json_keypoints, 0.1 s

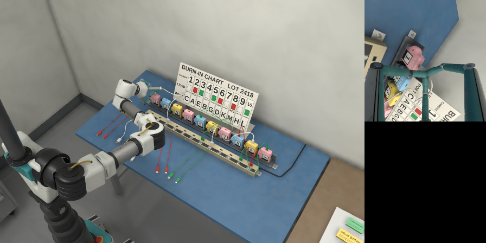R 806 45 889, 74 -2 -67, 67 3 74, 0, tips 0 -2 164, 7 5 167, -7 5 167. Base. Camera -272 -955 2300, 52 40 -75, 57 -82 -4
{"arm": {"points": [717.4, 46.4, 969.9, 799.8, 44.3, 882.1, 813.2, 45.0, 896.9], "thumb": [0.0, -2.0, 164.2], "index": [6.6, 4.5, 167.4], "middle": [-7.3, 4.5, 167.4]}, "base": [0.0, 0.0, 0.000]}

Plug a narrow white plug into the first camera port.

{"arm": {"points": [716.3, 45.8, 955.4, 798.4, 43.5, 867.4, 811.8, 44.2, 882.1], "thumb": [0.0, 1.8, 161.8], "index": [-3.9, -2.3, 160.8], "middle": [3.3, -2.0, 160.7]}, "base": [-0.1, 0.1, 0.000]}
